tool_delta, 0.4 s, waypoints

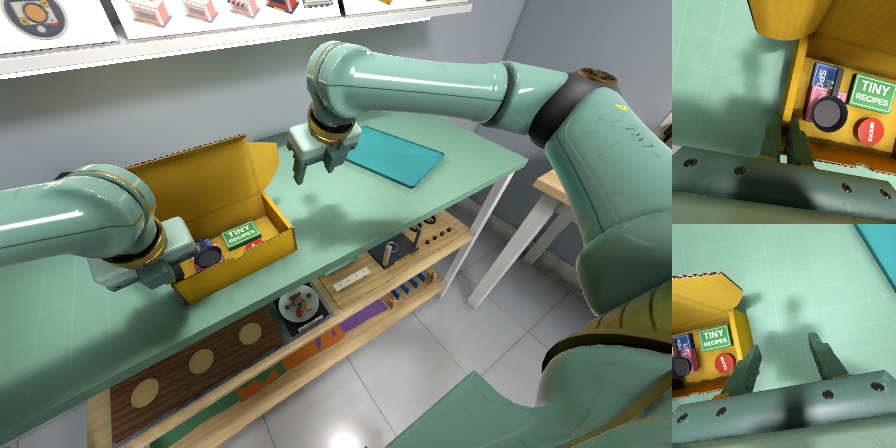R -42 301 435, -25 90 36, 83 0 56, 60. L -273 375 248, -20 94 27, 82 1 58, 8. Base. Head -32 46. Camera 438, 0 72 70, 100 0 0

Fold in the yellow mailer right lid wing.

R581519507500512500500 L500500501500500500492 B500500500
